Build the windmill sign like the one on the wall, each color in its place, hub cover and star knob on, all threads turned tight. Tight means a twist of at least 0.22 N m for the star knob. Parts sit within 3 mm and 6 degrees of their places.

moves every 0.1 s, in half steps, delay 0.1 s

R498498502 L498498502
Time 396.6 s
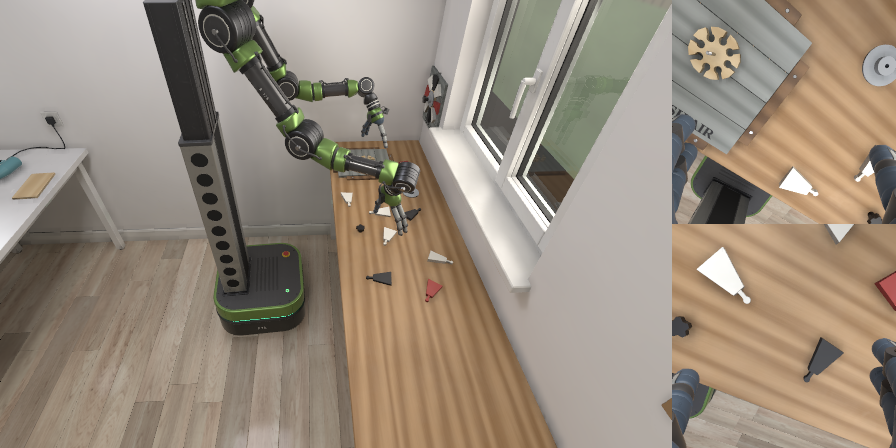C542 R552722498508600499556494418126t500425646i512574647m488574647e477648513 L551716635506600499558495419126t500575645i512426647m488426647e451657643

B502502495
B508506481
B516511462
B524515445
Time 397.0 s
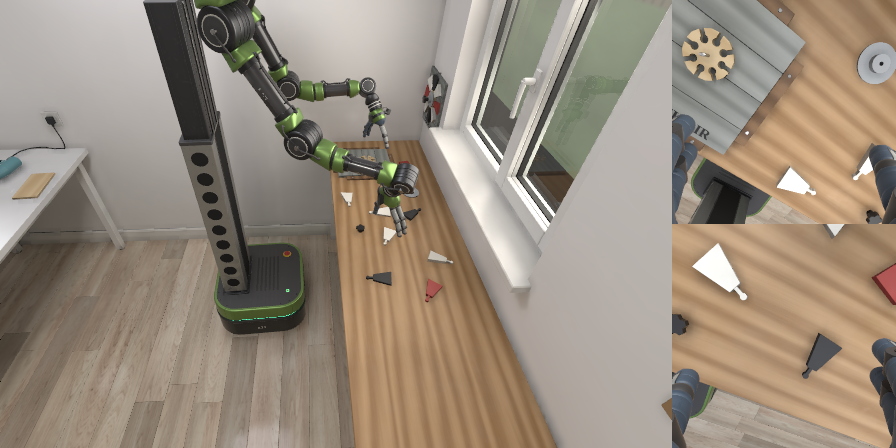C542 R551721495508600498554494416126t500425646i512574647m488574647e477648512 L554715631507600499556495417126t500575645i512426647m488426647e453657643

B528518436
R502500502 L502502502 B529519435
B526517441
B520513453
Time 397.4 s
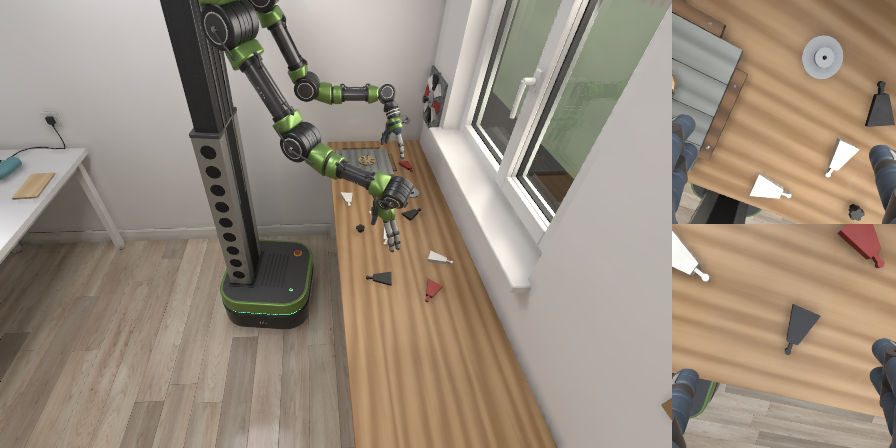C542 R545722478507600497538494408126t500425646i512574647m488574647e474647508 L572716612506600498540495409126t500575645i512426647m488426647e473657641

B512508470
hold
hold
hold
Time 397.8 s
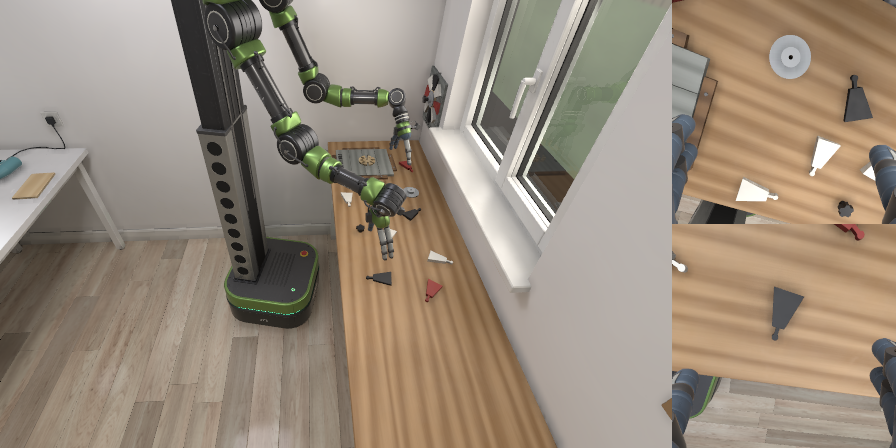C542 R540722472507600496531494405126t500425646i512574647m488574647e471648506 L577716603506600497534496406126t500575645i512426647m488426647e483657638

hold
hold
hold
hold
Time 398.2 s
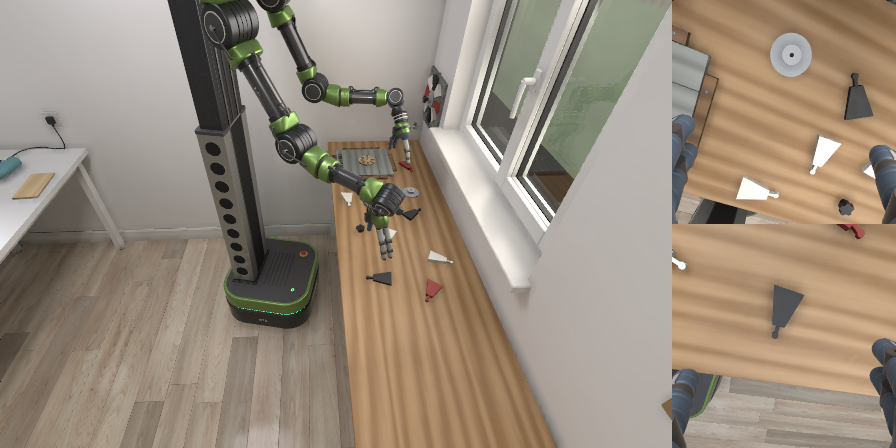C542 R540722471507600497531494405126t500425646i512574647m488574647e472648506 L577716603506600497534495406126t500575645i512426647m488426647e483657638

hold
hold
R494498502495500491500 L490500501498504494500t500497500i500503500m500503500
R495498504487500479500 L485508500496512487500t500489500i500511500m500511500
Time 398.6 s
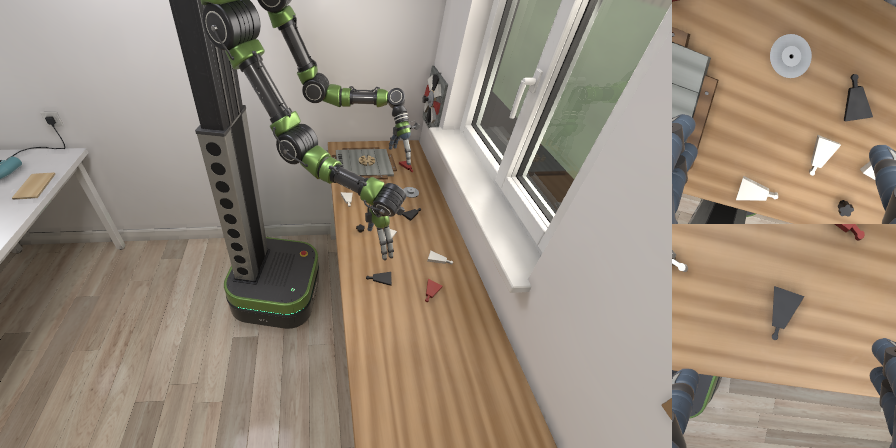C542 R540722472507600496531494405126t500425646i512574647m488574647e472648506 L577716603506600497534495406126t500575645i512426647m488426647e483657638

R492494507476500457500 L466524498493528471500t500488500i500512500m500512500
R488482508464500440500 L443544499490548457500t500489500i500511500m500511500
R483450512459500431500 L417566495494568443500t500489500i500511500m500511500
R479412513460500435500 L396584496500584435500t500489500i500511500m500511500
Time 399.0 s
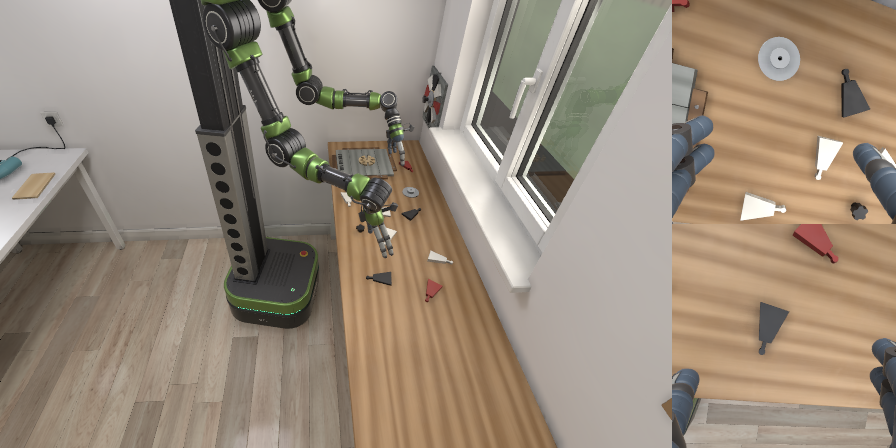C542 R540721472524596487529480406126t500425646i512574647m488574647e461655513 L574719602516598493522490403107t500563646i512439647m488439647e475660640

R480372511472500452500 L386598491510594434500t500489500i500511500m500511500
R484346509482500470500 L381610488521598441500t500489500i500511500m500511500
R490334507489500478500 L379618484533602454500t500489500i500511500m500511500
R490336507490500482500 L377624483544604467500t500498500i500501500m500501500
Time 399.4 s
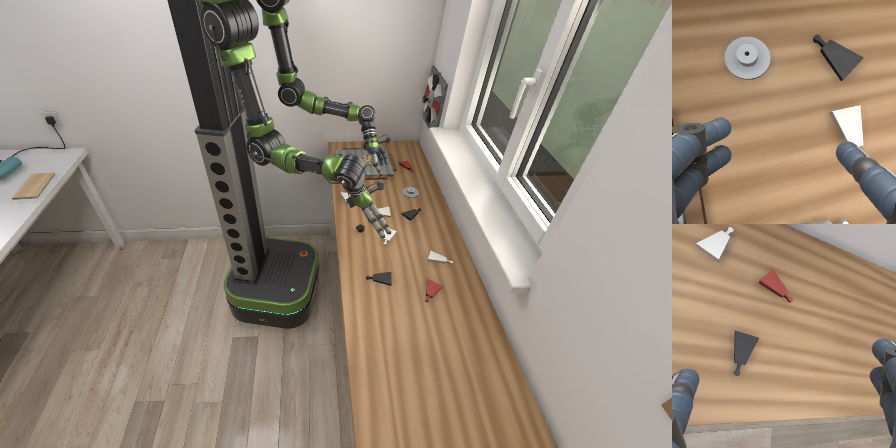C542 R538705473550582471520457412126t500425646i512574647m488574647e445662524 L558733601542589482473494404080t500549646i512452647m488452647e457664644

R489354506488500481500 L374618482553610489500t500495500i500504500m500504500
R489378506487500479500 L371608483560612510500t500500499i500501500m500501500
R489418506 L377582483563612532500t500496499i500504499m500504499
R493454504494500489500 L386558486562606547500t500498500i500503500m500503500
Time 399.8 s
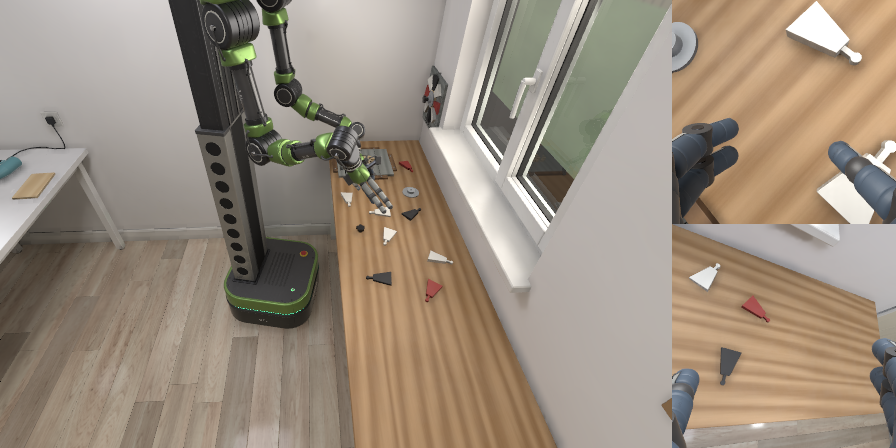C542 R536680474559573466514449415126t500425646i512574647m488574647e443663526 L536753598539590481421522442068t500543645i512458647m488458647e453664644

L410532489551590555500t500496500i500502500m500502500
L434514492541570554500t500499500
L460502494528544541500
R498498501 L478498497
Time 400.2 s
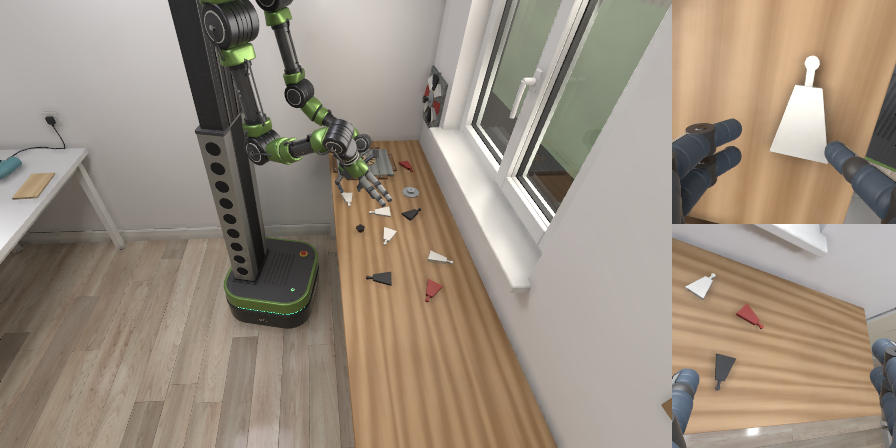C542 R536676474561571465513447416126t500425646i512574647m488574647e442663526 L522760596508600495401507490063t500540645i512460647m488460647e466662636

hold
hold
L499496503501500502500
hold
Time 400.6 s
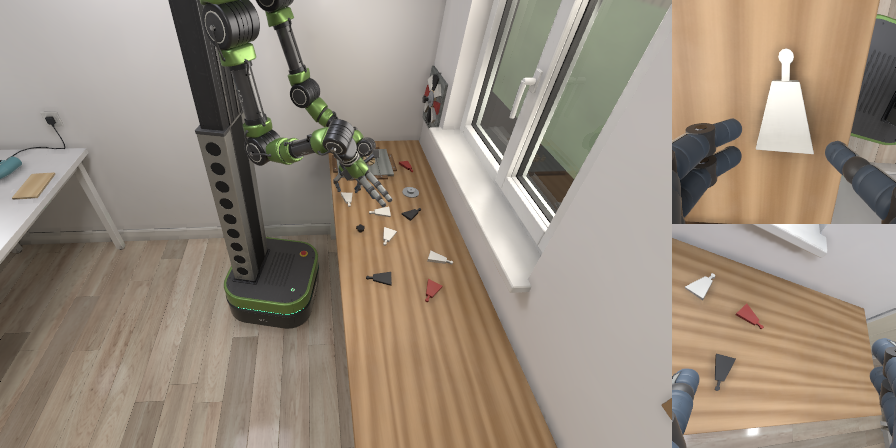C542 R536676474561571465513447416126t500425646i512574647m488574647e442663526 L520760596500600500400500497063t500540645i512460647m488460647e472660632

hold
hold
L498502501
L496508501
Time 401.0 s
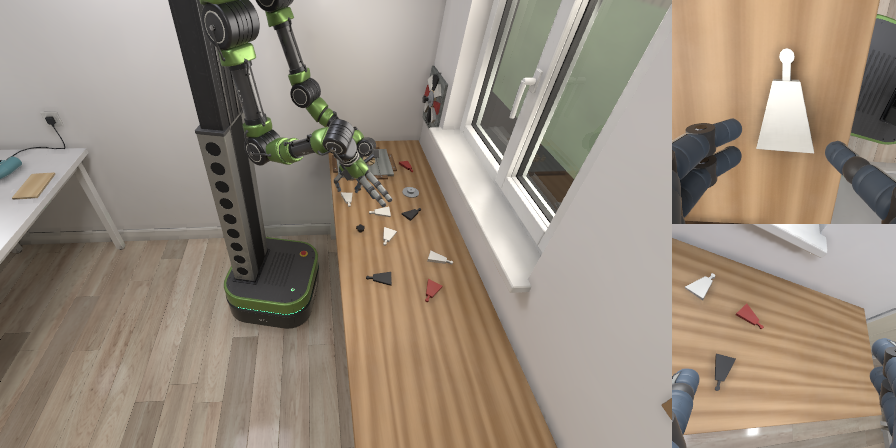C542 R536676474561571465513447416126t500425646i512574647m488574647e442663526 L520760596499600500400499497063t500540645i512460647m488460647e472660632

L496520501
L496532501
L498540501
L498544501t500496500i500504500m500504500
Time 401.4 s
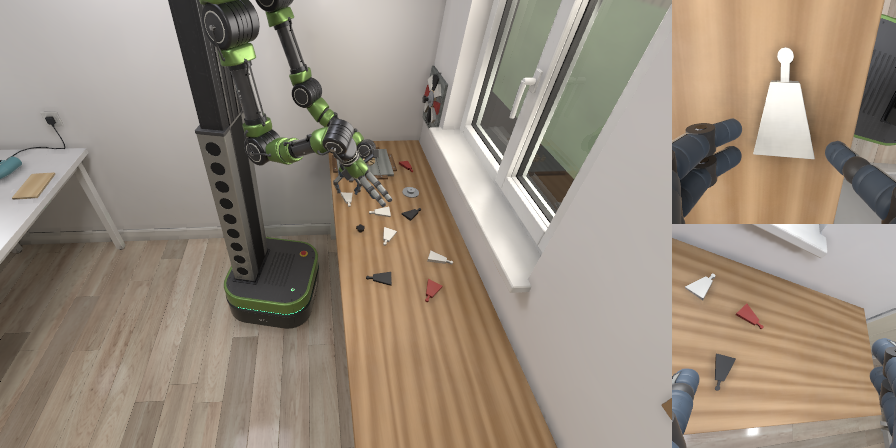C542 R536676474561571465513447416126t500425646i512574647m488574647e442663526 L519763596499600500400499497063t500540645i512460647m488460647e474659631

L501536502t500495500i500505500m500505500
L499524503t500495500i500505500m500505500
L499512503t500495500i500505500m500505500
Lt500495500i500505500m500505500
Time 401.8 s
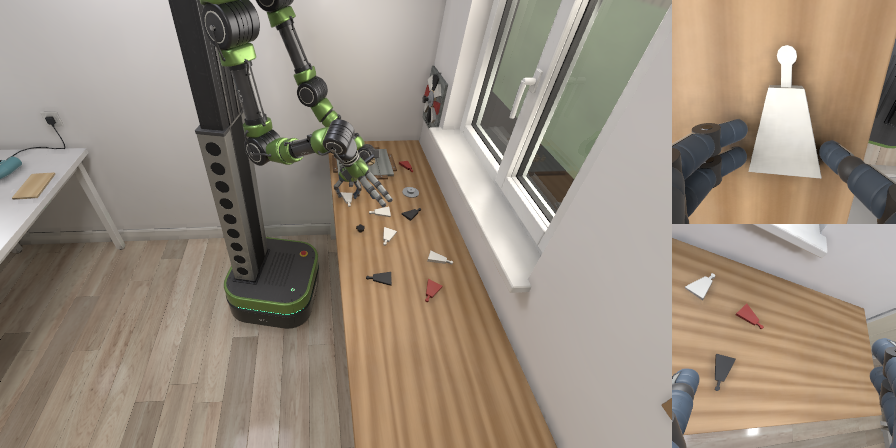C542 R536676474561571465513447416126t500425646i512574647m488574647e442663526 L520768596499600500400499497054t500536645i512465647m488465647e480657628

Lt500495500i500505500m500505500
Lt500495500i500505500m500505500
Lt500500501i500505500m500501500
Lt500501500i500505500
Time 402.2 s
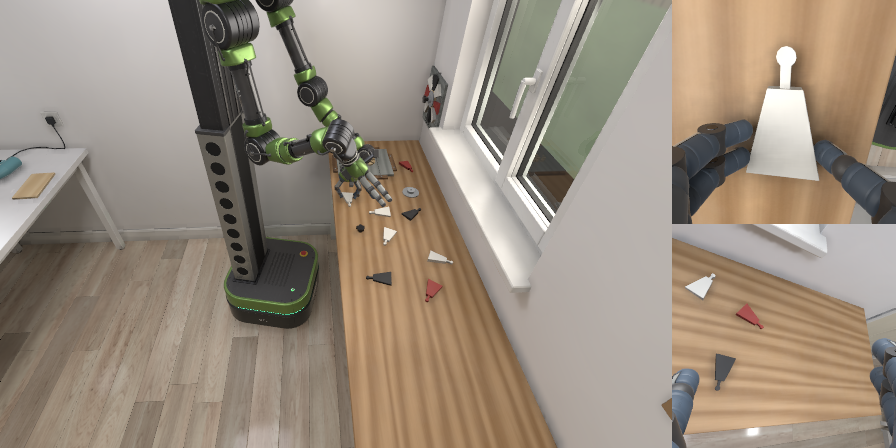C542 R536676474561571465513447416126t500425646i512574647m488574647e442663526 L520769596500600500400500496046t500531645i512469647m488467647e480656627

Li500505500
Li500505500
Li500505500
Li500505500
Li500505500
